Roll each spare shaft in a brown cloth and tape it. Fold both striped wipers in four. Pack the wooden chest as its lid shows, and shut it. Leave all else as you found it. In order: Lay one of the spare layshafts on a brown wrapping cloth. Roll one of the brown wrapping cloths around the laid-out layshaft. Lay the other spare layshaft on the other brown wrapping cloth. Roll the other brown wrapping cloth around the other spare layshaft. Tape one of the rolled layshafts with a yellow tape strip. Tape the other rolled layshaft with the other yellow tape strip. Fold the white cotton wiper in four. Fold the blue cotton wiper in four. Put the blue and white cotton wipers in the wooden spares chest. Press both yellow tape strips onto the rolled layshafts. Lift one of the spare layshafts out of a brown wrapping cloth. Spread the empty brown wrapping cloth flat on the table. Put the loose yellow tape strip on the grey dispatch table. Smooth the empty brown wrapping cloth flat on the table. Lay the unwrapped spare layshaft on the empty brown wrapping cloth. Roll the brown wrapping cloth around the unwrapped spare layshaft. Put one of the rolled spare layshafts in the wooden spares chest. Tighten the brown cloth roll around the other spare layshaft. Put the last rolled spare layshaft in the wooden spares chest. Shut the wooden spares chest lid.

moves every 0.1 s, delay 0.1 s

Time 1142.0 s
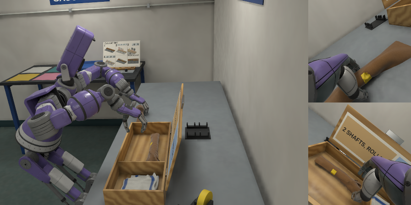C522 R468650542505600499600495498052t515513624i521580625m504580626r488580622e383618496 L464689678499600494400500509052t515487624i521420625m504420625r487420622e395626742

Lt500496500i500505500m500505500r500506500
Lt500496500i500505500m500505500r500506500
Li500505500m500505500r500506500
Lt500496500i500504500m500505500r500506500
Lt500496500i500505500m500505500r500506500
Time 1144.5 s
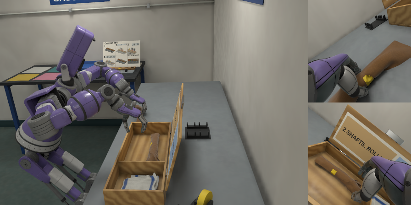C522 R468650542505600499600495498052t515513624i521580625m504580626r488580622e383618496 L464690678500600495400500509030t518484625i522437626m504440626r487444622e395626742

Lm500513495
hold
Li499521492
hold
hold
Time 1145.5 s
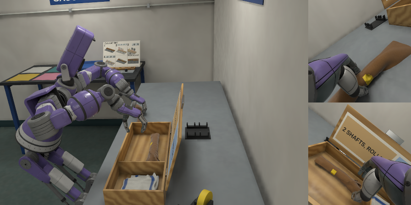C522 R468650542505600499600495498052t515513624i521580625m504580626r488580622e383618496 L464690677500600495400500509029t519483625i519437626m503440626r487444622e395626742

L500491500
L501488500
L501486500t500460487
L500486499r501505498
L500484499
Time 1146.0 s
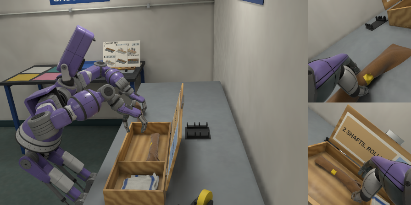C522 R468650542505600499600495498052t515513624i521580625m504580626r488580622e383618496 L464686678499600495400500509028t519482625i519436626m503441626r488444622e394625742

L500486500
L500490500i501523492m501513495
hold
L500495500t500460487m501514494
Lt499460487i499525491
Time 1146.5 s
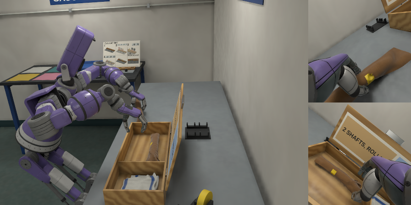C522 R468650542505600499600495498052t515513624i521580625m504580626r488580622e383618496 L464683678499600495400500509028t520481625i521435627m503441627r488444622e394625742

hold
hold
Lm502515494
hold
Lm501515493
Lt499459487r500505498
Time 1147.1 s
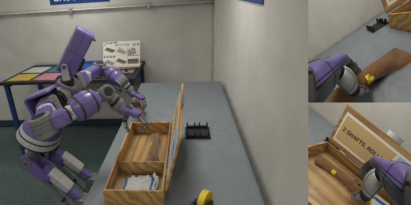C522 R468650542505600499600495498052t515513624i521580625m504580626r488580622e383618496 L464683678500600494400500509028t520481625i522435627m505441628r488444622e393625742

hold
Lm501515493
hold
Lt499459486
Li498526491
hold
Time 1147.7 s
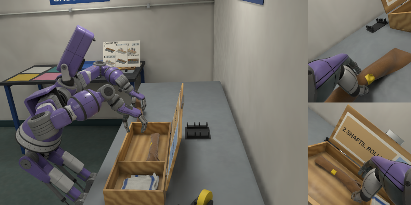C522 R468650542505600499600495498052t515513624i521580625m504580626r488580622e383618496 L464683678499600494400500509028t520481625i522435627m502441628r487444622e393625742

Lm502516493
Lt499458486
Li500526490
hold
hold
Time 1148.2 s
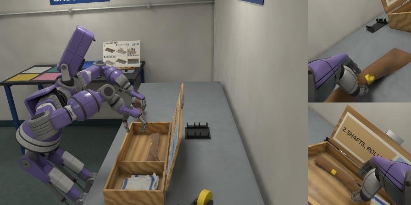C522 R468650542505600499600495498052t515513624i521580625m504580626r488580622e383618496 L464683678499600494400500509028t520481625i521435627m502441628r487444622e393625742

hold
hold
Lm502516492
hold
hold
hold
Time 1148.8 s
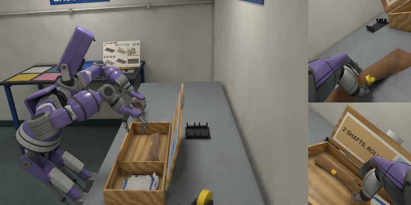C522 R468650542505600499600495498052t515513624i521580625m504580626r488580622e383618496 L464683678499600494400500509028t520482626i524436627m502442628r487444622e393625742

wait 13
L499495500
L500494500
L500492499
L500490499
L500488500
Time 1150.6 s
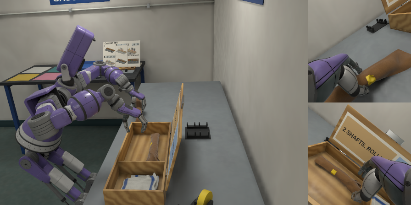C522 R468650542505600499600495498052t515513624i521580625m504580626r488580622e383618496 L464682678499600494400500509028t520482626i525436627m502442628r487444622e393625742

L500487500
L500487500
L500488499
L500491500
L500493500
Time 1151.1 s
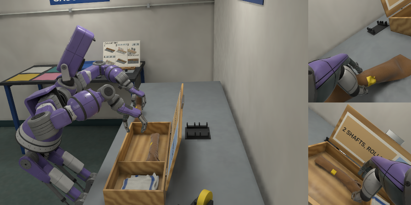C522 R468650542505600499600495498052t515513624i521580625m504580626r488580622e383618496 L464677678499600495400500509026t517481625i525436627m502443627r487445622e393624742

L500494500
hold
hold
hold
hold
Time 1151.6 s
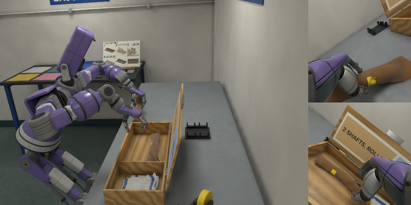C522 R468650542505600499600495498052t515513624i521580625m504580626r488580622e383618496 L464677678499600495400500509026t517481625i525436627m502443627r487445622e393624742

hold
hold
L499497499
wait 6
L499497500
L499499500
L500502501
L500503501
L500505501
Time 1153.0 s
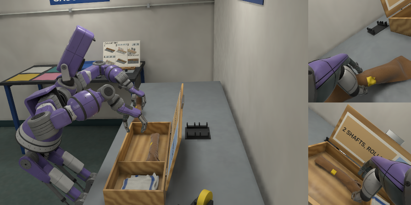C522 R468650542505600499600495498052t515513624i521580625m504580626r488580622e383618496 L464678678499600494400500509026t516481625i525436627m502443627r487445622e393625742

L499506501r501505498
L499507501e501499501
L499506501e502499500
L500506500e503499499
L500507500e502500499
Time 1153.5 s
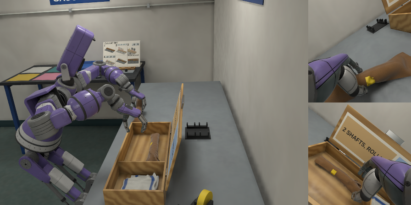C522 R468650542505600499600495498052t515513624i521580625m504580626r488580622e383617496 L464682678499600494400500509025t516480625i525437627m502443627r487444622e393625742

L500507500
L499507501
L499506500
L500504500
L500503500
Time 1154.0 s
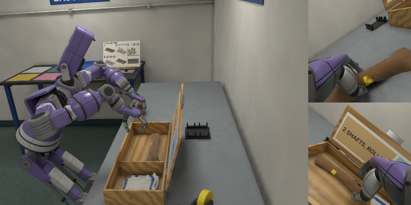C522 R468650542505600499600495498052t515513624i521580625m504580626r488580622e383618496 L464687679499600494400500509024t515480625i525439627m502443627r487442623e393625742

L500501500
hold
L500498500
hold
L500498500502499500500
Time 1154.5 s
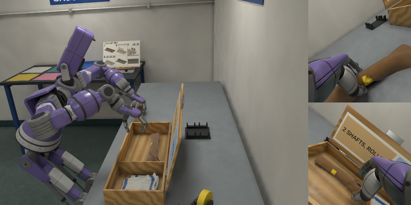C522 R468650542505600499600495498052t515513624i521580625m504580626r488580622e382618496 L464689679499600494400500509024t515480625i525439626m502443627r487442623e394625742

hold
L500498500501500500500
hold
hold
L500500500500500500500t502463488i495520492m503513493r501507497
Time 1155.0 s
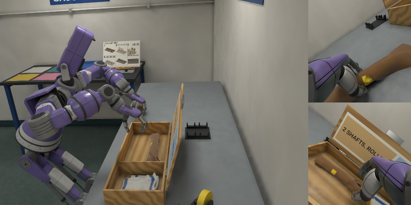C522 R468650542505600499600495498052t515513624i521580625m504580626r488580622e382618496 L464689679500600495400500509024t516480625i525439626m502443627r487442623e394625742

Lt502471492i496514495m502505497r500499499
Lt500492498i497495499m500485501r500489499
Lt499507499i499484499m500474500r500477499
Lt499510499i498482499m500478499r501480499
Lt500511499i499482498m501484497r501487499
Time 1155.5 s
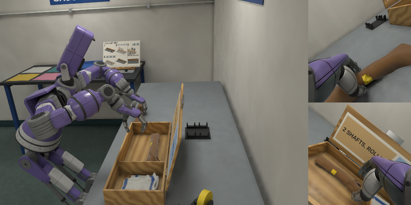C522 R468650542505600499600495498052t515513624i521580625m504580626r488580622e382617496 L464689679500600495400501509039t515482624i521429626m503426627r487426622e394625742

Lt500506500i500491499m501495498r500493499
Lt500501500i500498500r500497500
Lm500500501
Lm500501501
hold
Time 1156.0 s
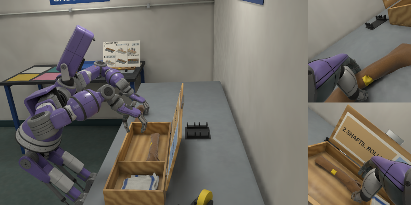C522 R468650542505600499600495498052t515513624i521580625m504580626r488580622e383618496 L464689679500600495400500509056t515489624i521418625m504417625r488417622e394625742

hold
L499500496500501500500
L499501493500503500500
L498501492500504500500
L498501492500504500500
L498500492500504500500
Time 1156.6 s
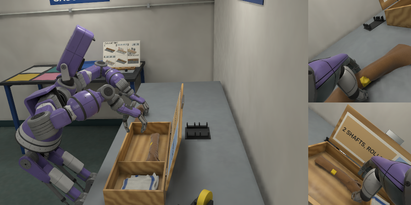C522 R468650542505600499600495498052t515513624i521580625m504580626r488580622e382618496 L464689676499600495401500513056t515489624i521418625m504418626r488417622e395625742

L499501492500504500500
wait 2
L500500500
hold
Lt502490500i500507500m500499500r500507500
Lt502488501m500509500r500510500
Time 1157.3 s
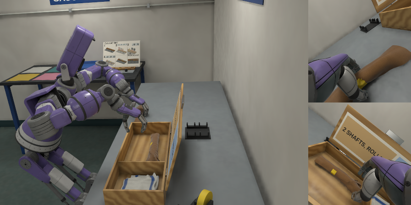C522 R468650542505600499600495498052t515513624i521580625m504580626r488580622e383618496 L463689674499600495402500517056t515489624i521418625m504418625r488417622e397625741

hold
hold
Lt500498500m500504500
hold
hold
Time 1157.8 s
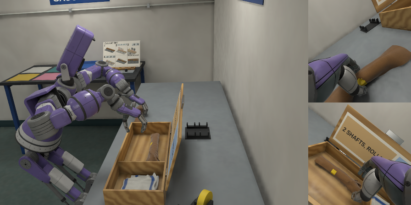C522 R467650542505600499600495498052t515513624i521580625m504580626r488580622e383618496 L463689674499600495402500517037t516478625i521424625m504427625r488427622e397625741

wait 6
L501500500
hold
hold
hold
Lt499494499i500505500m500505500r500505500
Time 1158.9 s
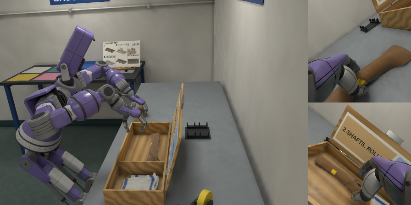C522 R468650542505600499600495498052t515513624i521580625m504580626r488580622e382618496 L464689674499600495401500517037t516478625i521424625m504428625r488427622e397625741

hold
Li500505500m500506500r500505500
Lt499494500i500505500m500506500r500505500
Lt499499500i500505500r500505500
Li500506500m500507499r500506500
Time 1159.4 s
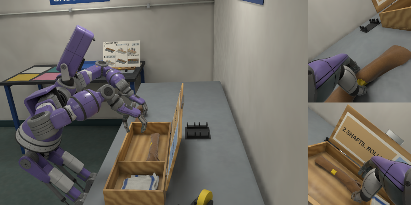C522 R468650542505600499600495498052t515513624i521580625m504580626r488580622e382617496 L464689673499600495402500517032t516478625i521430626m504432626r488433622e397625741

Li500506500m500508499r500506499
Li500507500r500507499
Li500508499m500507499r500507499
Li500509499m500508499
Li500505499m500508499r500507499
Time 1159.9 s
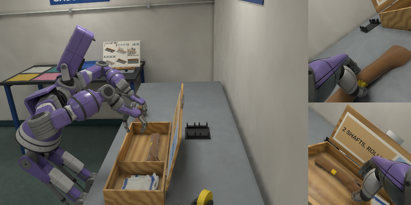C522 R468650542505600499600495498052t515513624i521580625m504580626r488580622e383618496 L464689673500600495402501517032t516483626i521435626m504437627r487438622e397625741

Lm500508499r500507499
Lt499485498i500508498m500505498
Lt500472494i500515496m501508496r501505498
Lt502461488i499521492m501511494r501507497
Lt502459487i499522492
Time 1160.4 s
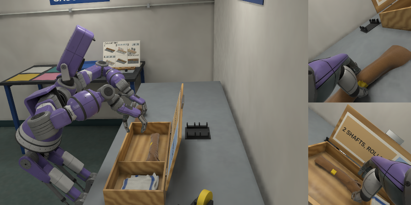C522 R468650542505600499600495498052t515513624i521580625m504580626r488580622e383618496 L464689674500600495402501517031t517484625i521436627m504439626r487441623e397625741

hold
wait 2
Lm501512495
hold
hold
L499499500m500513495
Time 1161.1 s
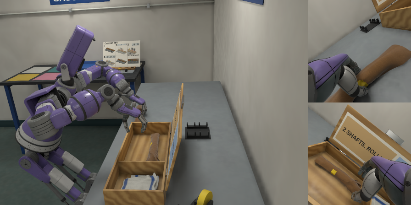C522 R468650542505600499600495498052t515513624i521580625m504580626r488580622e383618496 L464689674500600495402501517030t517482625i522436627m504439626r487441623e397625741

L499497500
L500495499i498523491
L500493499t501460487
L501489500
L501486500
